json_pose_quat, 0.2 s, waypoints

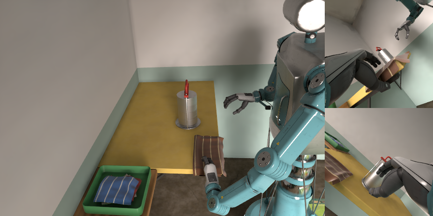R 312 -230 119, 66 8 -74, 74 9 67, 49, tips 15 15 124, 21 79 125, 4 79 125. L 438 117 -2, 23 -82 -52, -14 50 -86, 65, tips 15 -8 124, 21 -87 125, 4 -88 125. Base. Camera 437 1080 865, 17 -86 -48, -99 -15 -8
{"right": {"position": [0.312, -0.230, 0.119], "rotation": [0.238, 0.618, 0.700, 0.269], "gripper": 0.049, "thumb": [0.015, 0.015, 0.124], "index": [0.021, 0.079, 0.125], "middle": [0.004, 0.079, 0.125]}, "left": {"position": [0.438, 0.117, -0.002], "rotation": [0.068, -0.117, 0.863, -0.486], "gripper": 0.065, "thumb": [0.015, -0.008, 0.124], "index": [0.021, -0.087, 0.125], "middle": [0.004, -0.088, 0.125]}, "base": [0.000, 0.000, 0.000]}

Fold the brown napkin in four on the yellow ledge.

{"right": {"middle": [0.004, 0.080, 0.125]}, "left": {"position": [0.437, 0.121, 0.002], "rotation": [0.055, -0.096, 0.876, -0.470], "gripper": 0.056, "thumb": [0.015, -0.014, 0.124], "index": [0.021, -0.081, 0.125], "middle": [0.004, -0.081, 0.125]}}
